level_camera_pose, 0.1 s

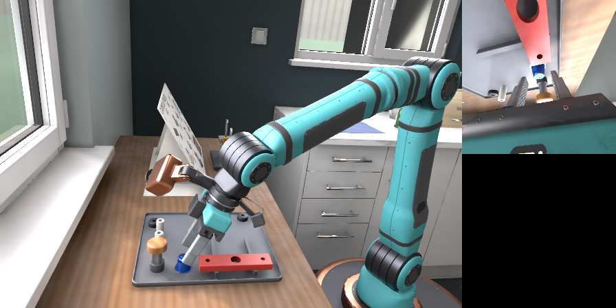R -53 424 566, -45 89 -6, 14 0 -99, 46. Camera 473, 3 35 94, 100 -8 0
R487606392455589494514500401046

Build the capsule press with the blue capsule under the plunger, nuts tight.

R486610391
